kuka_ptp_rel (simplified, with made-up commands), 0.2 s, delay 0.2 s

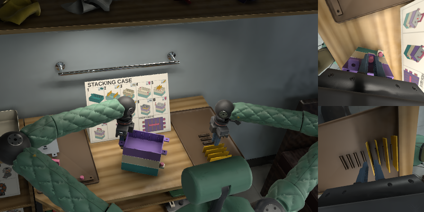R joints 118 64 -114 125 -79 84 -33, 615 -308 72, 0 0 -100, -100 -3 0, 18. L joints 117 46 -107 119 107 -84 -46, 649 155 124, -1 1 -100, 90 -44 -2, 15. Torso joints 445. Camera -627 538 1455, 71 -30 -64, -30 -95 11

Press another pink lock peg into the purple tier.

L: PTP_REL {A1 -0.05, A2 -0.12, A3 0.03, A4 -0.24, A5 0.38, A6 -0.33, A7 -0.26}
L: GRIP(30.2)
